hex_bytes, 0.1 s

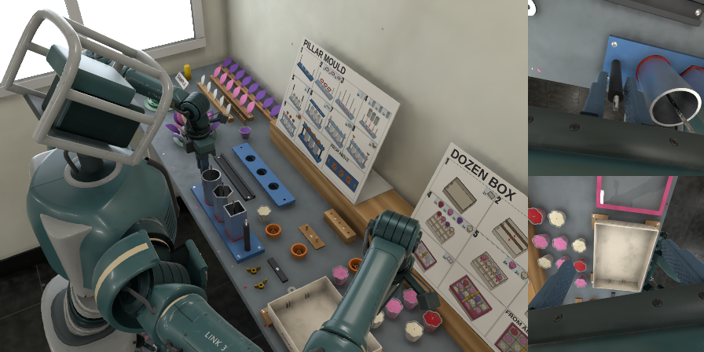R 193 761 490, 0 100 0, -66 0 -75, 110. L -189 903 1064, 0 100 0, 48 0 -88, 22. Base. Camera 992, -1 66 75, 100 1 0

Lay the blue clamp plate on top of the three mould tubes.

800800800800800800000803800717800800800CC4800800800
